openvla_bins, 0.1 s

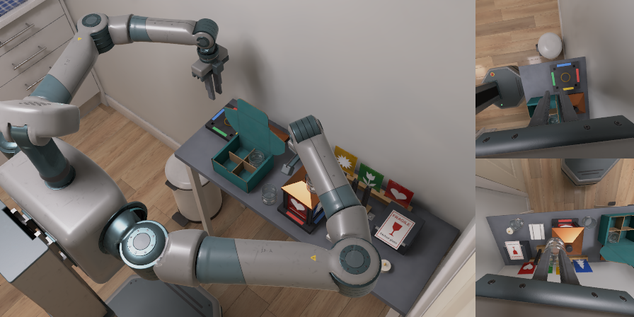R 225 56 1329, 24 45 86, -60 -62 50, 21. L -79 -228 1615, 7 58 81, 64 -65 40, 24. Base. Camera 1405, -7 -58 -81

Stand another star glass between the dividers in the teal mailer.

114 118 136 127 124 122 51 128 128 128 128 128 128 47 128 128 128
